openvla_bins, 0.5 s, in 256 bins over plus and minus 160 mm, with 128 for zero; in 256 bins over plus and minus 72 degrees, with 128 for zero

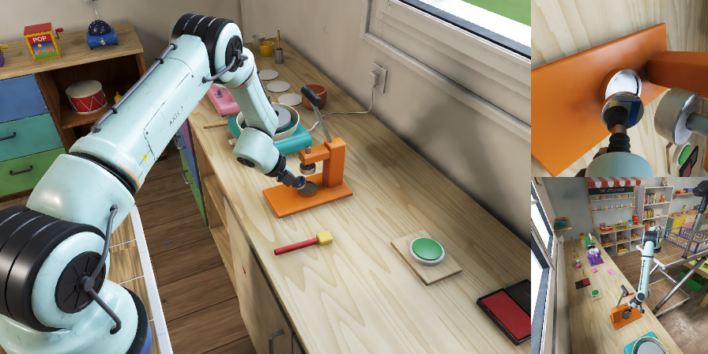R 89 18 1167, 61 44 66, 70 -69 -18, 0. Camera 809, -5 -77 -63

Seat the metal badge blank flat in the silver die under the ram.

143 130 138 128 128 128 0
